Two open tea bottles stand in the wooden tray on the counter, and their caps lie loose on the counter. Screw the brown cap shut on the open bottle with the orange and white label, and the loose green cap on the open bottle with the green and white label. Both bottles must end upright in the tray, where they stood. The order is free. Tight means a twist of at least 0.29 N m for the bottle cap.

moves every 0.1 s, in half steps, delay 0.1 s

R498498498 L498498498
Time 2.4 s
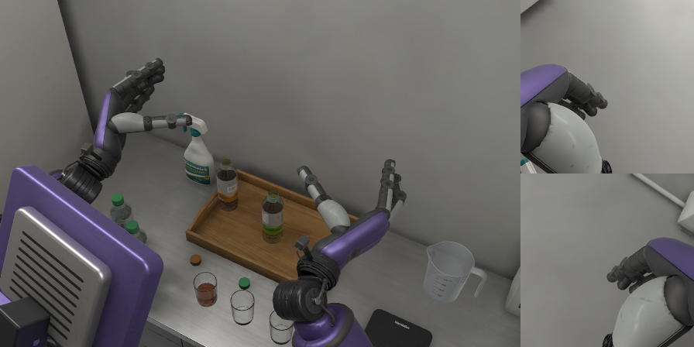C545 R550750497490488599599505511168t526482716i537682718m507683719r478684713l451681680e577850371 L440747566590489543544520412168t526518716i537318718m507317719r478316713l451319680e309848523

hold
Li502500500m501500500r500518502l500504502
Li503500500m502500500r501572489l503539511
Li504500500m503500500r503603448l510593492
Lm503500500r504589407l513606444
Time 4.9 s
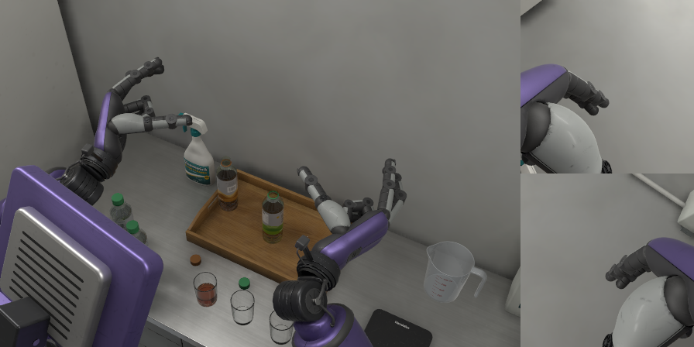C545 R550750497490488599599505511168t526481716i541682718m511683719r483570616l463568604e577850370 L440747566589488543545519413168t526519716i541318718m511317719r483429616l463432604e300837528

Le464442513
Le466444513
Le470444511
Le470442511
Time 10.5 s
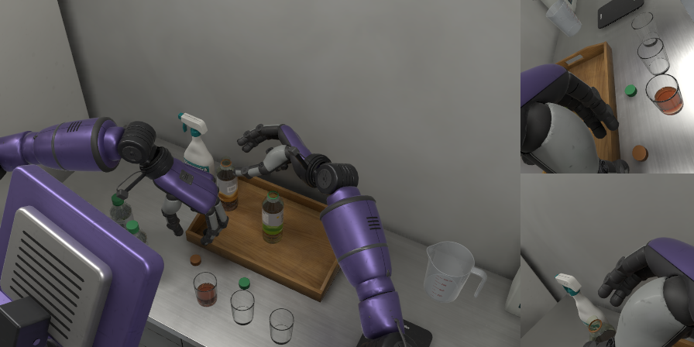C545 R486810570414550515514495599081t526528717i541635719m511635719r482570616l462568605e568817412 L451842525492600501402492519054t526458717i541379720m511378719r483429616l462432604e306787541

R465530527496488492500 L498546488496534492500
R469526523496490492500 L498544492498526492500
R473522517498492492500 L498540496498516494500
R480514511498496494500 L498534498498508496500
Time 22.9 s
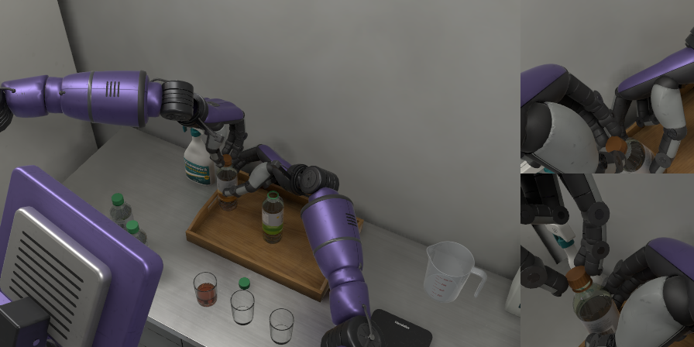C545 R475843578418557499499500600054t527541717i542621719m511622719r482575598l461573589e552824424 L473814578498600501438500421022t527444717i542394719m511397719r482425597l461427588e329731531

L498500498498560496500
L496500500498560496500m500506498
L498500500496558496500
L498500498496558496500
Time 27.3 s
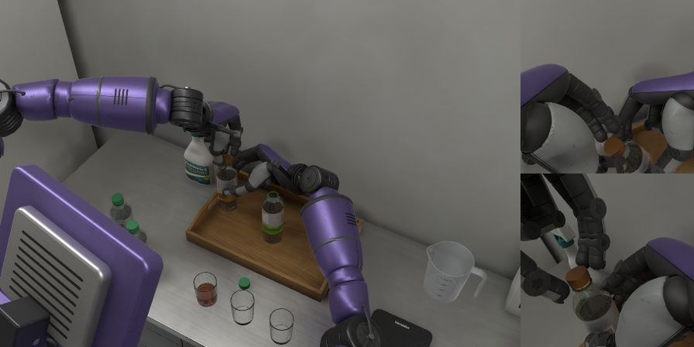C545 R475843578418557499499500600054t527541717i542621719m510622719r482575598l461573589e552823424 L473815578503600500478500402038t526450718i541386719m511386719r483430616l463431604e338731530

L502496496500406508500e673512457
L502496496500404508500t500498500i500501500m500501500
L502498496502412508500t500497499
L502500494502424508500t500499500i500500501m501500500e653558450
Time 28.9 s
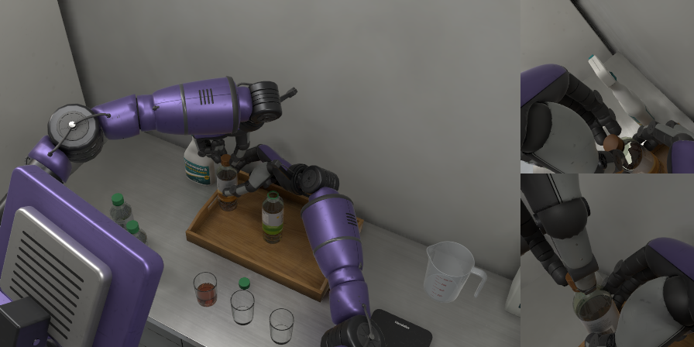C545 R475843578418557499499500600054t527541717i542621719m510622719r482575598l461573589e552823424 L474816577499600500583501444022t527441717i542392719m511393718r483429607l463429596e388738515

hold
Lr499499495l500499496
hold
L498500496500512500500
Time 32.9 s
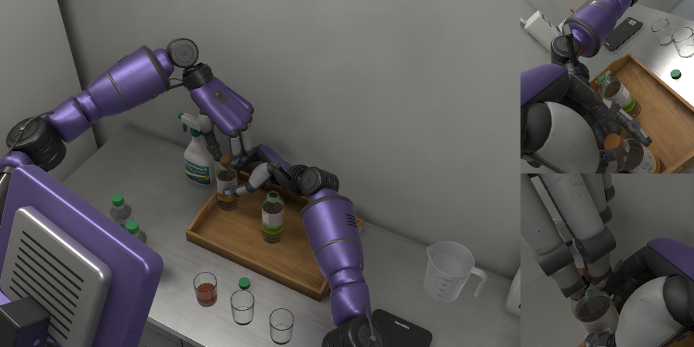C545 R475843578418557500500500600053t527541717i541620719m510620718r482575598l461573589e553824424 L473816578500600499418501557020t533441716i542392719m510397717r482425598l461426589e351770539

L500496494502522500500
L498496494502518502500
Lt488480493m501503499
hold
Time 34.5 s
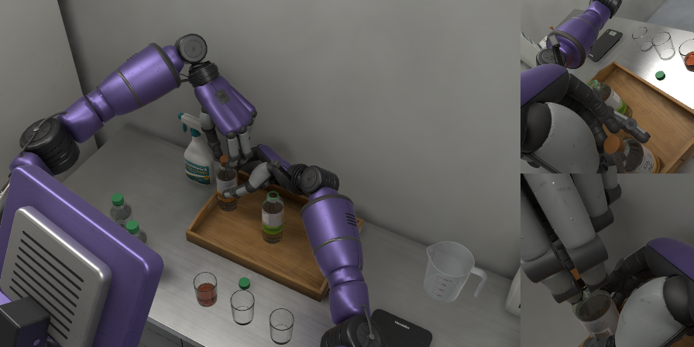C545 R475843578418557499499500600069t527534718i542628719m511629719r483572606l462569596e552823424 L473816578500600500428500569030t529446716i542386719m511393717r482424598l460426589e360768536

Rt500495500i500507500m500505500 L498480496t498512501i500492500m500487501r501505506l502503507
R500494498r500500504 L498460492m500487501r500504511l501502506
R500478496m500504500r500501503l500500503 L501432478500498500500r500502507l502503509
R498458496 L505414462m500497501r499501505l501500505e545458477
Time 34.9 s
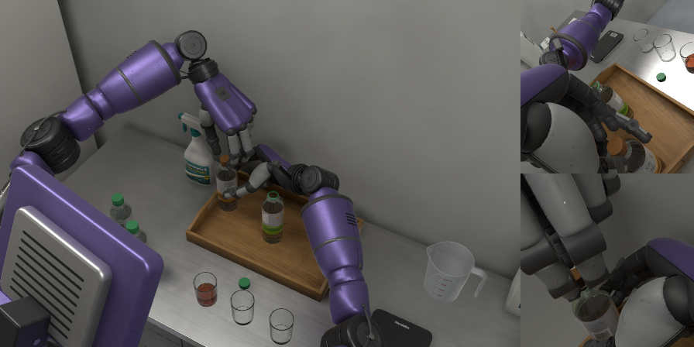C545 R475843578418557499499500600078t526530718i542634719m511634719r483569612l463569602e552823424 L473812578500600499428500569049t527456717i542380719m511381718r484429604l461429595e361767536

R498436496r500501503e485464526 L508410440502496500500r499500504l501500503e524458485
R498420498l501500501e487458530 L512418420502494500500l501500503e508468490
R500424496 L513440410500492500500r500500504e502486496
R506416498 L519442406498494498500r500500504e502486496
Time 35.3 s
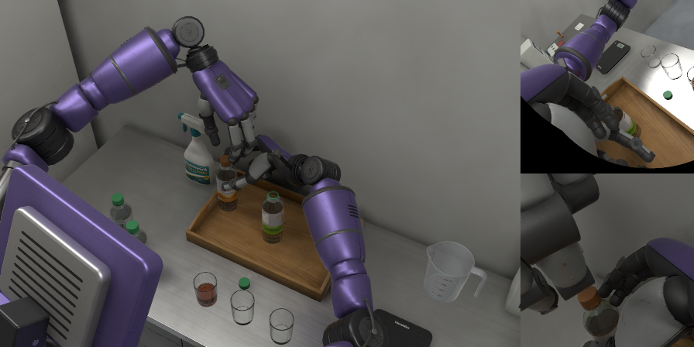C545 R475831577418557499499500600080t526529718i542635719m511635719r483570616l462569604e553817426 L475795566499600501426499567053t527458717i542379719m511378719r483429611l462430600e357758535

R531422477500502498500 L517454398498494498500r500500504l501501502e506494498
R557430458500504500500 L519464391498494498500m500499500e502500498
R584446446 L519484389496494498500l501501502e504510502
R592456447502504502500 L521500391494494498500e504514502
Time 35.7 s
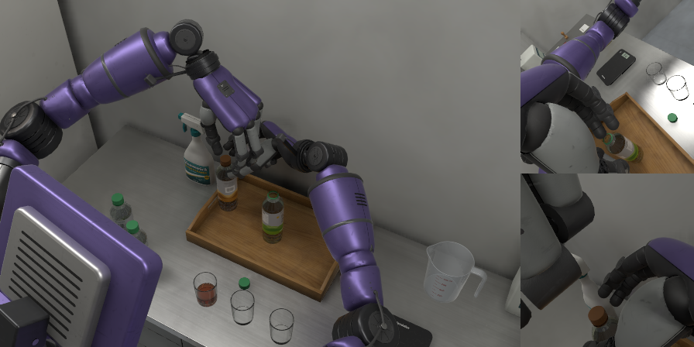C545 R481815574419558500501501600080t526529718i542635719m511635720r483570616l463569605e559809423 L479785546499600502422498562054t527458717i542378719m511378719r483430615l463431603e351754536

R592464447500502502500 L519526394494494498500
R590470443498502502500 L515542400494494498500
R592468443e527494467 L515560410496494498500
R592474443498500500500e527488467 L512576422496494498500
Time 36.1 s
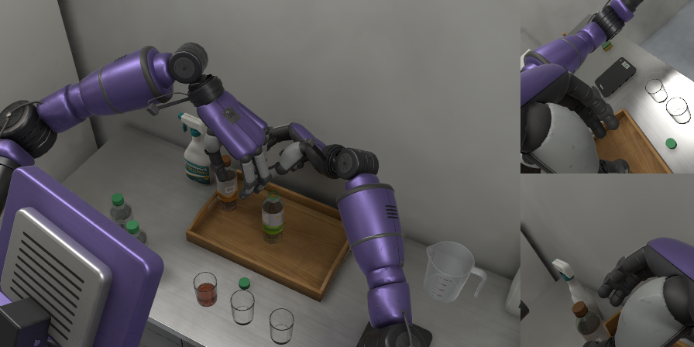C545 R500807563418558505505499600080t526529718i542635719m511635720r483570616l463569605e572809410 L483789523499600502419498558054t527458717i542378719m511377719r483429616l463431604e348755537

R594478443498500500500 L510590434494494498500
R594484441498502500500 L508602446494494498500
R594490441498502502500 L507606458496494498500e496570512
R594494439498500502500 L505608466496494498500e496564510
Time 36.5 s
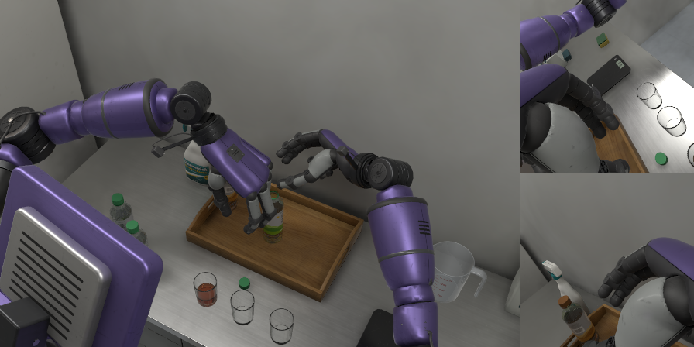C545 R520802551419558508509499600080t526529718i542635719m511635720r483570616l463569605e582808397 L486807509499600502416498554054t527458717i542378719m511377719r483429616l463431604e345762539

R594500439498500500500 L503608472496494498500e498568508
R590518441496502500500 L499616480498494498500e498578508
R576538448498502502500 L500612488498494498500e496572506
R555564454498502500500 L498610490498494498500e498570504
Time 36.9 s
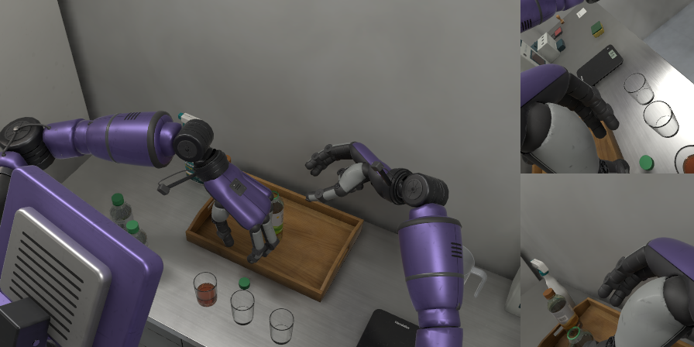C545 R539803538419558510512499599080t526529718i542635719m511635720r483570616l463569605e589809383 L487831503499600501413499549054t527458717i542378719m511377719r483429616l463431604e343773541

R517584476498502500500 L498598494e500564502
R478598503 L498584498e504558500
R445596522498500500500 L498558500
R433586528498500500500 L496538500
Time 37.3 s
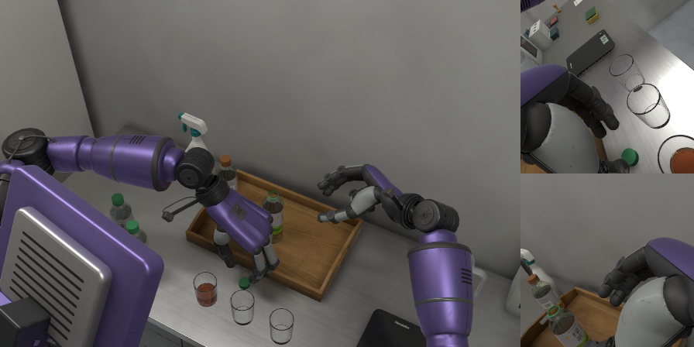C545 R545819533419557512514499599080t526529718i542635719m511635720r483570616l463569605e591817374 L487852502499600500412499547054t527458717i542378719m511377719r483429616l463431604e342782541

R437570524 L498516498
R445556522e473528539
R457544519
R470530513
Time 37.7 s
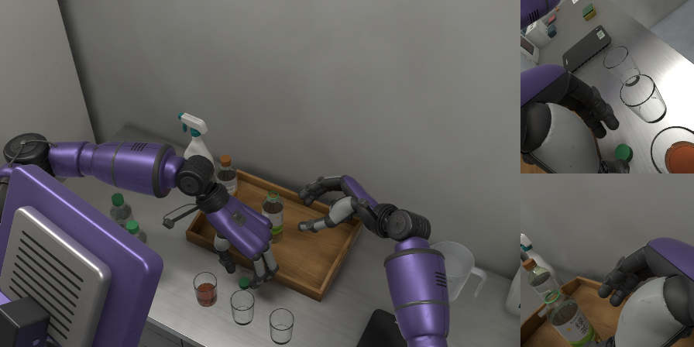C545 R532835540419557511514500599080t526529718i542635719m511635720r483570616l463569605e587825378 L487857502500600500412500547054t527458717i542378719m511377719r483429616l463431604e341786541

R484512506
R492504500 L498498496
hold
hold
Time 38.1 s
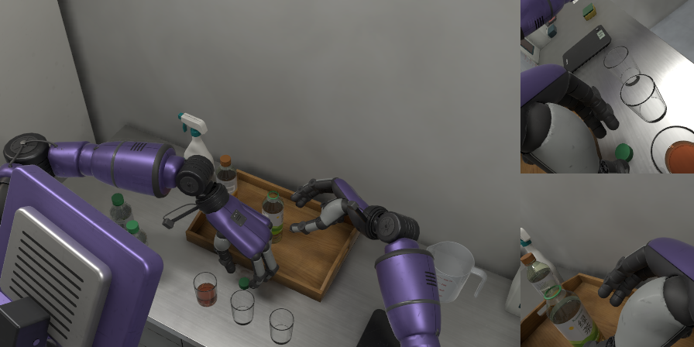C545 R528839542419557511514500599080t526529718i542635719m511635720r483570616l463569605e585827380 L487857502500600500412500547054t527458717i542378719m511377719r483429616l463431604e341786541

hold
hold
hold
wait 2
R484502500500502500500 L498512500500498500500i499501500m500501500
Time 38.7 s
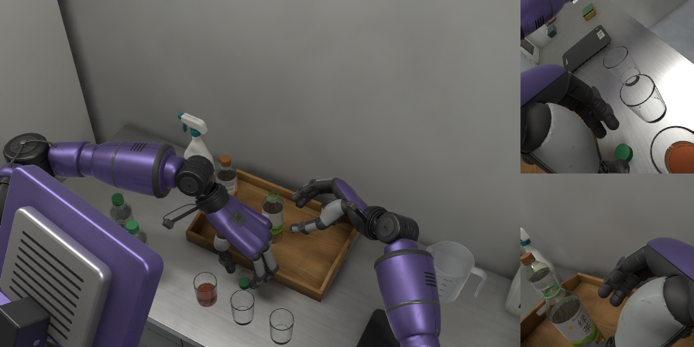C545 R528839542419557511514500599080t526529718i542635719m511635720r483570616l463569605e585827380 L487857502500600500412500547054t527458717i542378719m511377719r483429616l463431604e341786541

R468506503500504500500 L500526500500496500500t500494499i499504499m500504499r500500498l500500498
R450510507 L498538500t499498501i500502500m500503500r500501500l500501500
R444510506 L498536500t500494499i500503499m500503499r500500499l500500499
R446508506502500500500 L498528498t501487498i499507499m500506498r500499495l501499496e506524498
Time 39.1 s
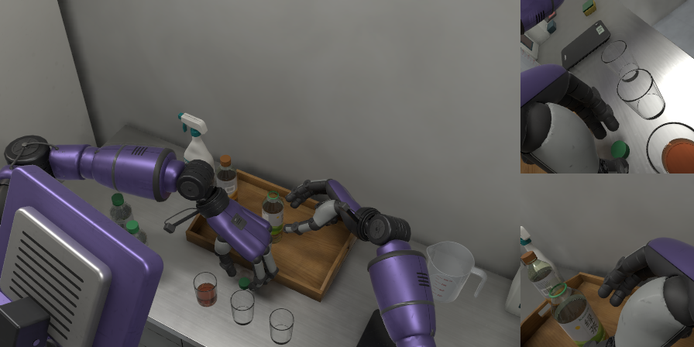C545 R522841543419557513516501599080t526529718i542635719m511635720r483570616l463569605e585828380 L487862502499600500411500545048t527455717i541381719m511380719r483430615l463431603e341789541

R454506505 L498520498t500498500i500501500m500501500r500499500l501500500
R466504503e483506526 L500510498t500495499i500502500m500503499r500499497l501500498
R478500501 Lt499509502i501495501m500497502r500500504l500500503
R490498500 L498504498t499508502l500500502
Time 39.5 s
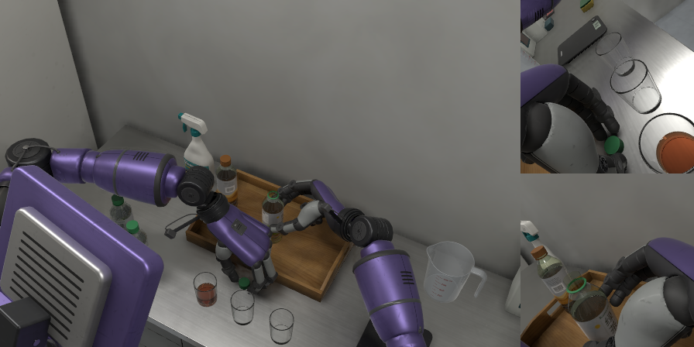C545 R512843545419557513516500599080t526529718i542635719m511635720r483570616l463569605e583830382 L487867503500600500411500546038t527448716i541384719m511383718r483429613l463431602e341790541

R496500498 Li500495501
Lt499508501
Rt500505500i500496500m500495500 Lt499500501i500503501m500504500
Rt500513500i500488500m500488500 Lt500490500i500511500m500512500
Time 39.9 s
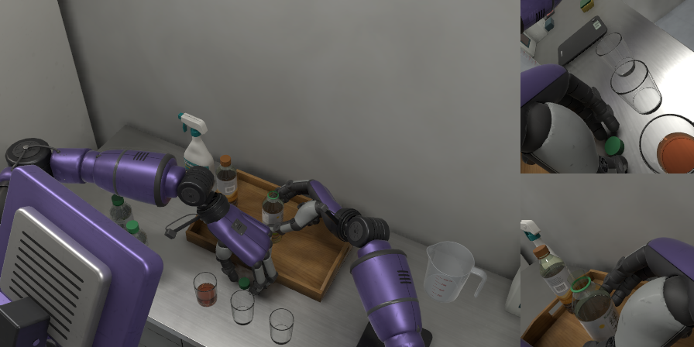C545 R511843545419557513516500599080t526529718i542635719m511635720r483570616l463569605e583830382 L487867502500600500411500545044t527452717i541381719m511382719r483429616l463431604e341790541

Ri500488500m500488500 Li500512500
Rt500511500i500488500m500487500 Lt500487500i500515500m500512500
Rt500498500i500495500m500499500 L500506496t500495500i500506500m500505500
Rt500504499i500498500m500498499r500500499l500500499 L500506496500500498500t500499500i500502500m500501500
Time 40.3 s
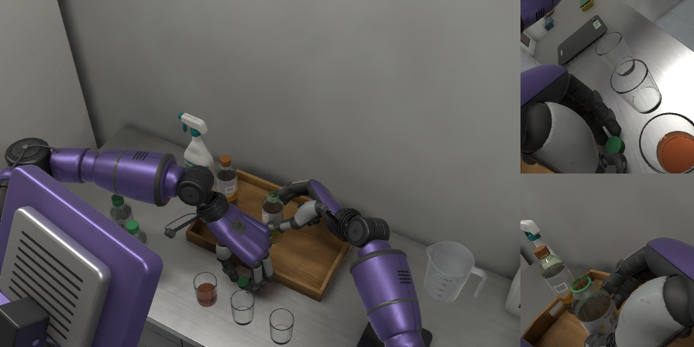C545 R511843545419557513516500599058t526539718i542624720m511624720r483570616l463569605e583830382 L487867503499600500411499545027t527446718i542393720m511394719r483429616l463431604e341790541

Rt501515496i499495498m500494497r500501495l500500496 Lt500490497i499503498m500503498r500500497l500500498
Rt502525494i498491497m500489496r500500495l501500495 Lt501481494i498508497m500507496r500500495l501500495
Rt502526494i498489497m499488496r500500495l501501495 Lt502474492i498511496m500511495r500500495
Ri499488497m499487496r500500495l501501496 Lt502475492i498512496r500500495l502499496
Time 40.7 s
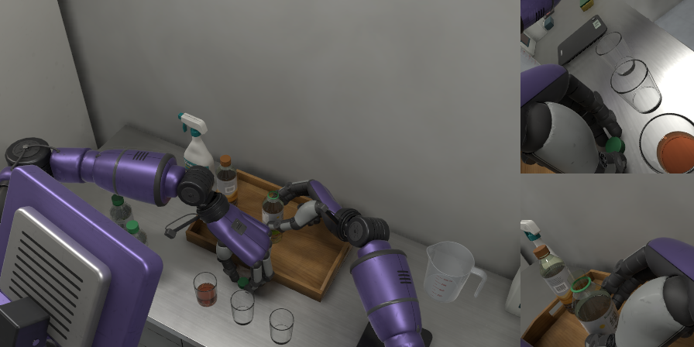C545 R511843545419557513516500599055t526541717i541622719m511623719r483571612l463569601e583830382 L487867503499600500411499545023t527445718i541395719m511396719r483429613l463431602e341790541

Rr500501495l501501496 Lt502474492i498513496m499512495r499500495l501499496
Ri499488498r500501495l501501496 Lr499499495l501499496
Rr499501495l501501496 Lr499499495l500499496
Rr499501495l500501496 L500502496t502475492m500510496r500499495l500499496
